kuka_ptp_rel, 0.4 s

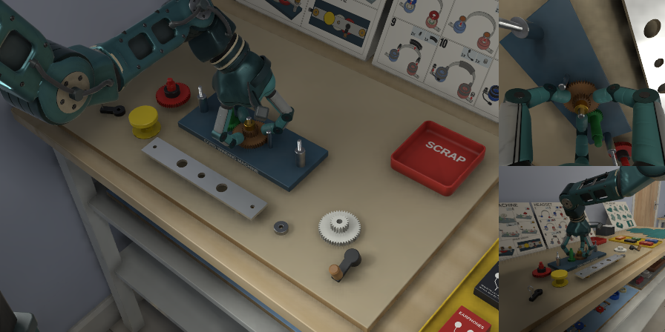R joints 28 19 64 -39 -69 -104, 428 -256 37, 0 -1 -100, 7 100 -1, 37, tips 0 -27 136, 23 13 136, -23 13 136. Torso joints 813. Base. Camera -441 -454 894, 67 16 -72, 13 -99 -9

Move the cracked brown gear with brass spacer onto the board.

PTP_REL {A1 0.01, A2 0.05, A3 -0.09, A4 -0.01, A5 0.03, A6 0.01}
GRIP(27.9)
SET_thumb({thumb_x 0.0, thumb_y 3.5, thumb_z 0.0})
SET_index({index_x -2.3, index_y -1.3, index_z 0.0})
SET_middle({middle_x 3.3, middle_y -1.3, middle_z 0.1})
